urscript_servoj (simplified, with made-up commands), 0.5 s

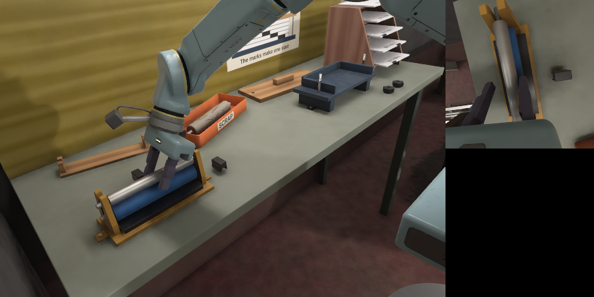R joints -51 53 -22 79 48 55 71, 540 479 71, 0 51 -86, 100 0 0, 43. Torso joints 422. Camera 65 682 410, 67 -54 -52, -66 -75 -7
servoj([-0.8878, 0.9324, -0.3883, 1.3771, 0.8427, 0.9548, 1.2450])
rq_move(101)
set_torso([0.422])

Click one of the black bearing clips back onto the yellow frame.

servoj([-0.8652, 0.9065, -0.4096, 1.3183, 0.7863, 1.0386, 1.2638])
